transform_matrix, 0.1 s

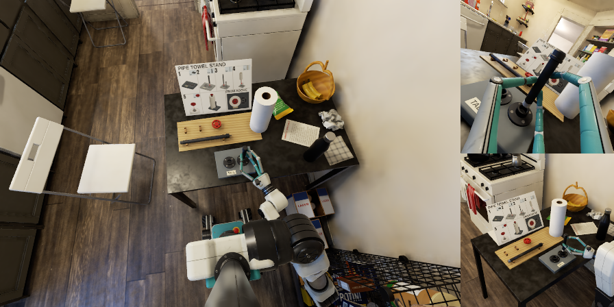R 445 -133 132, 91 40 0, 40 -91 0, 33, tips 0 -6 195, 25 20 200, -24 21 200. Camera 84 -16 1074, 37 -5 -93, -15 -99 0
matrix: 0.001 0.405 0.914 0.445 -0.002 -0.914 0.405 -0.133 1.000 -0.002 0.000 0.132; gripper: 0.033; thumb: 0.000 -0.006 0.195; index: 0.025 0.020 0.200; middle: -0.024 0.021 0.200

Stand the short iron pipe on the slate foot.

matrix: 0.001 0.405 0.914 0.445 -0.002 -0.914 0.405 -0.133 1.000 -0.002 0.000 0.124; gripper: 0.019; thumb: 0.000 0.009 0.189; index: 0.023 0.011 0.199; middle: -0.022 0.011 0.199
